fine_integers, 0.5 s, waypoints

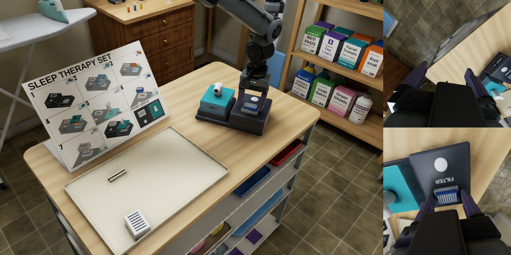R 504 -49 102, 0 0 -100, 97 -24 0, 66. L 557 319 226, 0 0 -100, 0 -100 0, 94. Base. Camera 416 -949 742, -10 75 -65, 99 15 1
50368,-4901,10155,24724,19357,7,6584,55675,31856,22638,31415,2,2,9400,0,0,0

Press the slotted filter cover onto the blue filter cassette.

47304,-9947,12879,23632,20654,39,6184,55665,31863,22629,31414,9,-5,9400,6,11,-1
